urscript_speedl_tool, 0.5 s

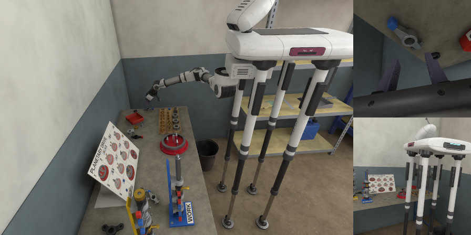R -288 781 1457, -49 85 18, -35 0 -94, 46. Base. Camera 845, -2 54 84, 100 3 0

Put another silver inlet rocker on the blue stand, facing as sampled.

speedl(in_tool([0.044, 0.003, 0.055, 0.00, 0.00, 0.00]), a=5)
rq_move(147)
set_base([0.000, 0.000, 0.000])
